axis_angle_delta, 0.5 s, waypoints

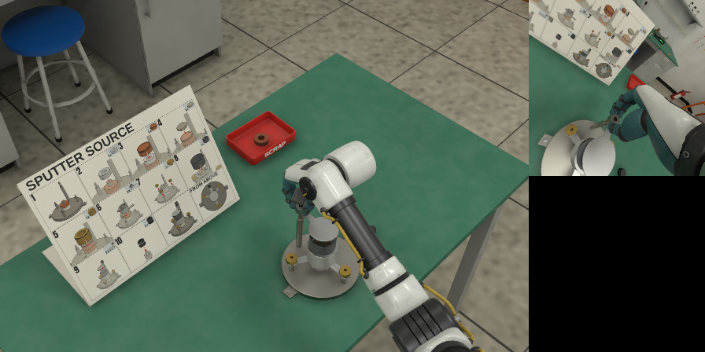R 601 -441 155, 0 0 -100, 100 -6 0, 13, tips 15 32 124, 24 59 125, 6 61 125, -10 43 56, -22 41 51. Base. Camera 35 178 1166, 50 -45 -74, -68 -73 -1

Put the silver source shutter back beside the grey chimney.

position: -0.1 0.0 -1.3; gripper: 0.0; thumb: 0.2 2.2 -0.8; index: -0.2 -1.0 -0.3; middle: 0.0 -1.0 -0.5; ring: 0.0 0.0 0.0; little: 0.1 -0.1 0.1
base: 0.0 0.0 0.0
